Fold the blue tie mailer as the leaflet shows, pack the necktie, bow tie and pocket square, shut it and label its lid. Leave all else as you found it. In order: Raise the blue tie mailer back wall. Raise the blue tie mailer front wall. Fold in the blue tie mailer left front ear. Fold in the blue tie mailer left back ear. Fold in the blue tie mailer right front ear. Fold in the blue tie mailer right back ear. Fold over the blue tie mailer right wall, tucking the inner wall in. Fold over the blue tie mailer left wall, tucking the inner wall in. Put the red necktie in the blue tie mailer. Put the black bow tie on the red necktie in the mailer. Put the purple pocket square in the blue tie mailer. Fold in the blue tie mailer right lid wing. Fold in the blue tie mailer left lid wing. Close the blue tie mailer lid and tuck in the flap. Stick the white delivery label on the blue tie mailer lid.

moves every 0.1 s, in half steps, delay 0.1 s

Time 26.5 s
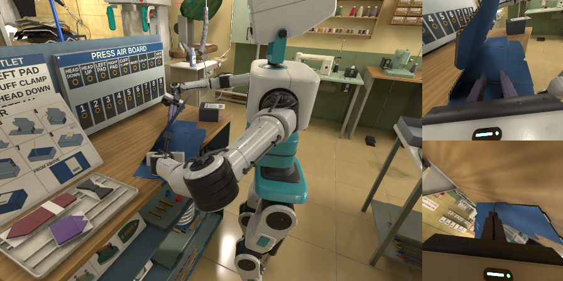C530 R448623508500538408586547519002e522583567 L459629447495543590600500505038e499569329

R488502503480522457500
R490504502482524458500
R490504502483526461500
R490504502485528462500
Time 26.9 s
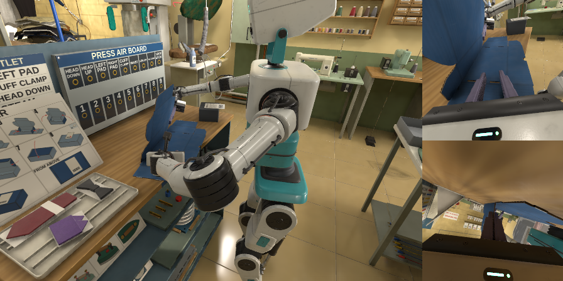C530 R446622509493527404598518498002e522586565 L459629447495543590600500505038e499569329

R490504502486530460500
R490504502487530458500
R490506502490528460500e529490523
R492506503492526461500
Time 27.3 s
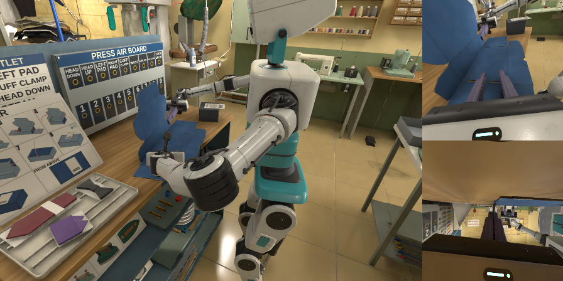C530 R444622509479524405595484474002e530586571 L459629447495543590600500505038e499569329

R494506504495518473500
R496506503496510489500
R497506501497504496500
hold
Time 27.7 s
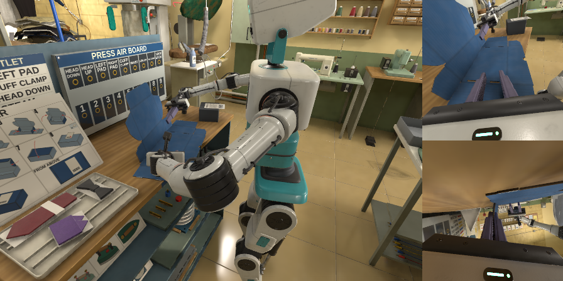C530 R443622509474526407590472467002e533584573 L459629447495543590600500505038e499569329

hold
R499506502498502499528
hold
hold
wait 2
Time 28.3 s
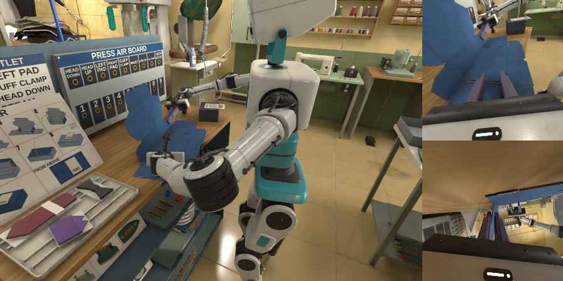C530 R443623509474526407590471467030e533584573 L459629447495543590600500505038e499569329

hold
R504494524
R519480571
R537472580507500499500
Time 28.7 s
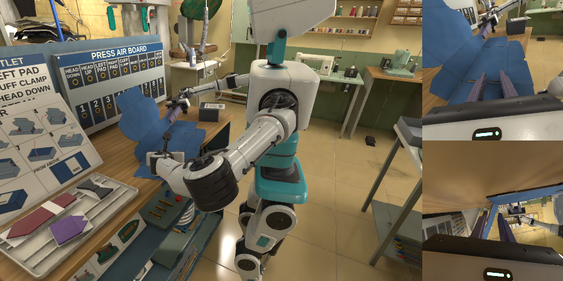C530 R444622513474526407590471467030e533584574 L459629447495543590600500505038e499569329

R561476531525498499500
R570480478538496498500 L501506498
R545488433544496496500 L501488498
R511496401546496495503 L504468500496500500489
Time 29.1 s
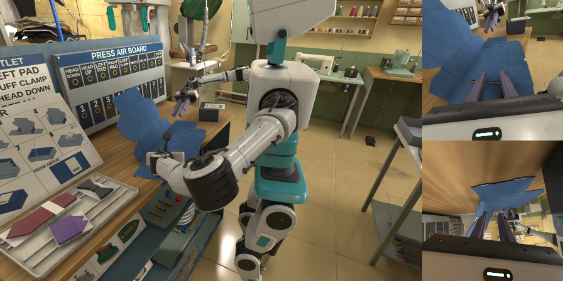C530 R457617514475549416590479461030e547572582 L459628447495543590600500505038e499568329

R492504396544496496500 L523464502483504503500
R485510406538496498500e427466476 L546472502471506506500e490418506
R479518415538498498508 L555476506463506507500e484406519
R473526416541498497500 L559482510461508508489e477400535
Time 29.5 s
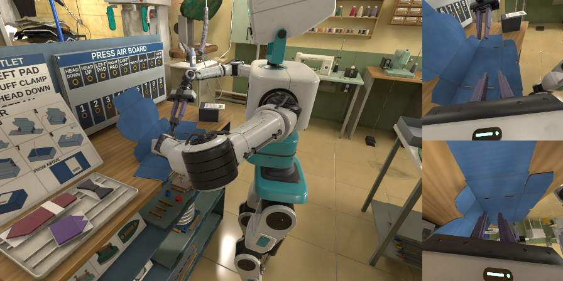C530 R455618495478571433591489459038e537567579 L466622448496556583600504502027e499557329

R472536418539498496500 L560486513460508510480e471400553
R476550438532498498500 L565492517455508510500e462412571
R481554460524500500500 L568496524454508509495e452428592
R491544482513500502500 L570506531453508511500e446428623
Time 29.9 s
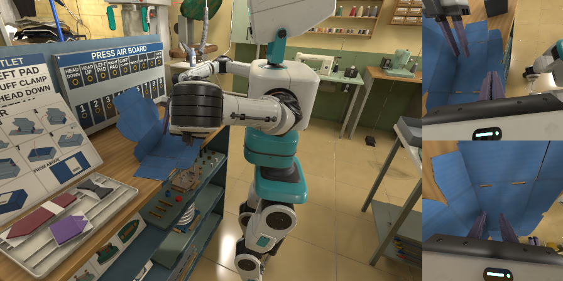C530 R450628479481587454591498460038e516560565 L480619451496580560599510493000e492536340

R498528495502500501503 L564518533455508510500e454428653
L546536529463506507500e465454645
R501518503501500498500 L525550521474504503500
L512538512488502501500
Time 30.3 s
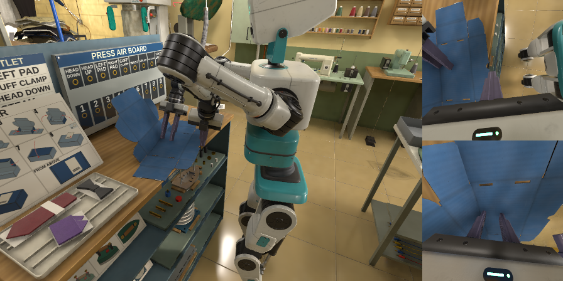C530 R448630478480588456591500459041e512560562 L493626458492595531598514484000e481522376

L505516504497502501500
R504518502 L500504500500500500500
hold
hold
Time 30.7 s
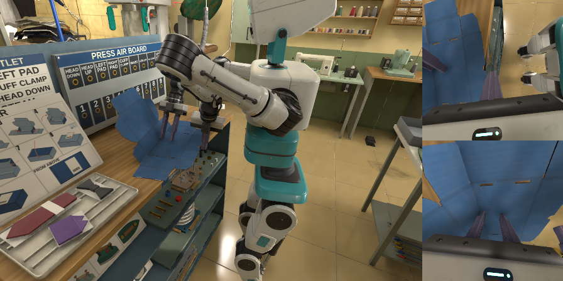C530 R448631478480588457591500459041e512560562 L494628458491595530598514483000e480523379

L497514501
L494526499
L491528500
L491526500
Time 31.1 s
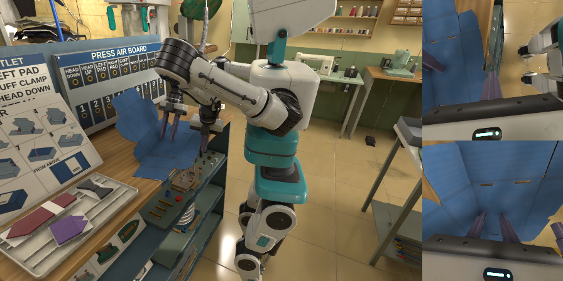C530 R448631478480588456591500459041e512560562 L493633459492595530598514483000e478526380

L488518501
L485504504
L486484502
L488468501e514474489
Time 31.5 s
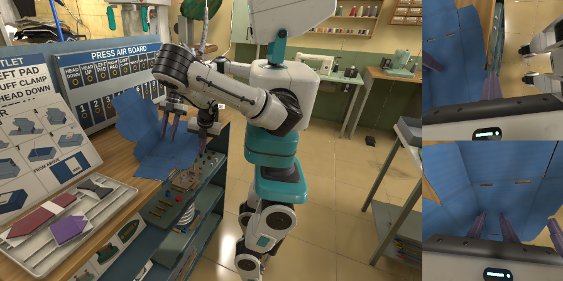C530 R448631478480588456591500459041e512560562 L490634459492595530598514483000e477527379

L486462502
L482460505
L475462506
L470464508
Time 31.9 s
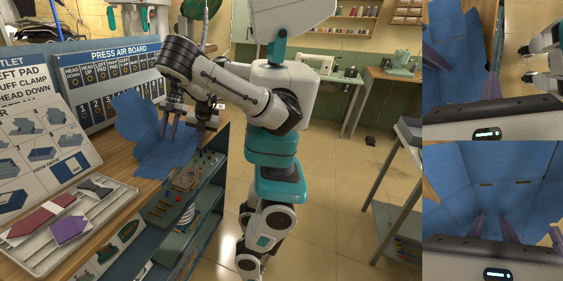C530 R448630478480588456591500459041e512560562 L489627459492595529598513483000e480523377

L467468509
L461472508
L453480502
L446488497
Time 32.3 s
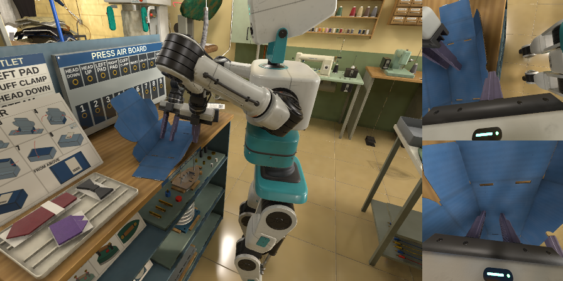C530 R448630478480588456591501459041e512560562 L483620460493595530598513482000e481522374

L443494495
L442498497
L442504501e495510502
L442510506
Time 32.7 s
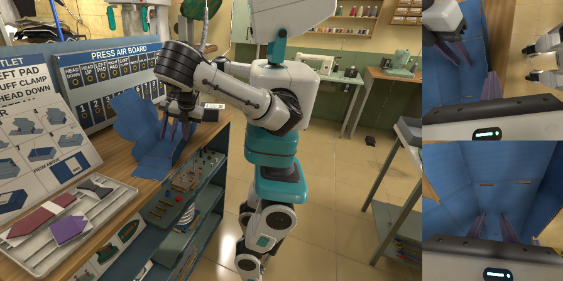C530 R448630477480588456591501459041e512560562 L470619460493595531598513483000e480525370

L448520506
L455524505
L471516502
L487504498
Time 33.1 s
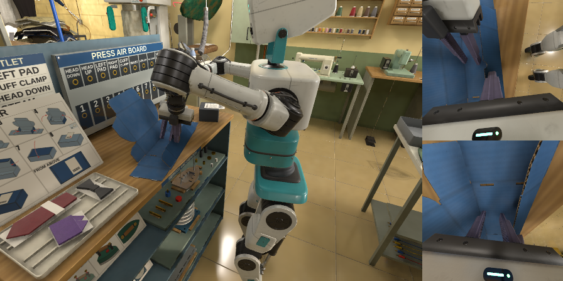C530 R448630477480588456591501459041e512560562 L463622461493595530598513483000e478529372

L513490495
L536478490
L555482486
L560496486e515474496
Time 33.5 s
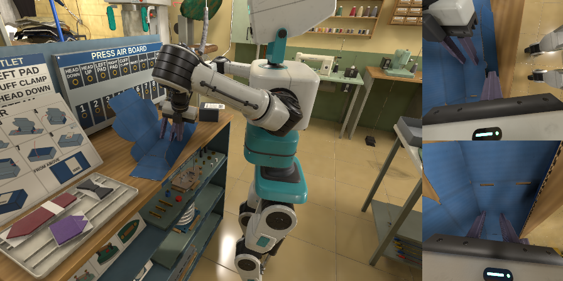C530 R448630477480588456591501459041e512560562 L468619460492595530598514483000e479527371

L556514489
L548524492
L530518497
L512508499
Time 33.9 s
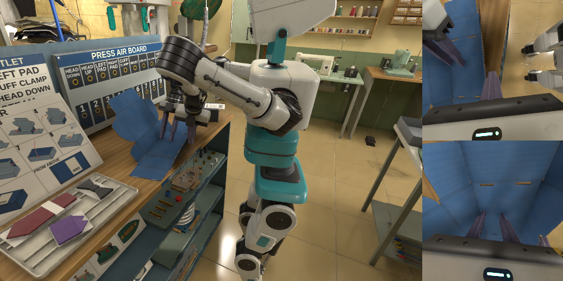C530 R448630477480588456591501459041e512560562 L480622458491595530598514483000e481523371

hold
L501502498
hold
hold
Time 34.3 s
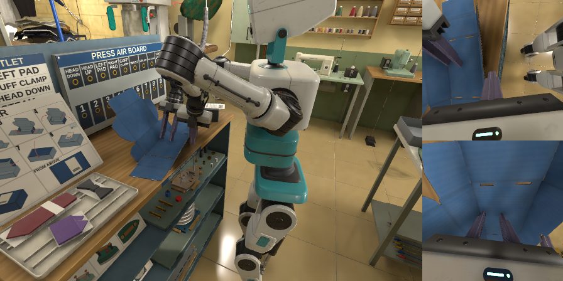C530 R448630477480588456591501459041e512560562 L481623457491595530598514483000e481523371

R507498503 L503504466510496494500
R510480494502498496539 L506508432520492490500
R514476447500492500500 L505510418526490488500e546572347
R521490413502488501500 L500512420526490488500e564600347
